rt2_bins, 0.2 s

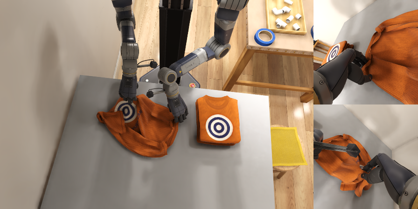R 370 -143 904, 0 0 -100, 100 0 0, 0, tips 15 37 125, 21 51 126, 5 52 126, -12 47 122, -27 49 109. L 393 53 795, 0 -1 -100, -82 -57 0, 40, tips 14 -18 124, 21 -73 125, 4 -73 125, -13 -74 121, -28 -75 109. Base. Camera 797 34 1890, -38 -6 -92, -13 99 -1

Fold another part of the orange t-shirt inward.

0 128 128 128 128 128 128 255 128 128 128 128 128 128 128 128 128 128 128 128 128 128 128 128 128 129 128 128 128 172 128 126 128 128 130 128 128 130 128 128 130 128 129 132 128 128 128 128
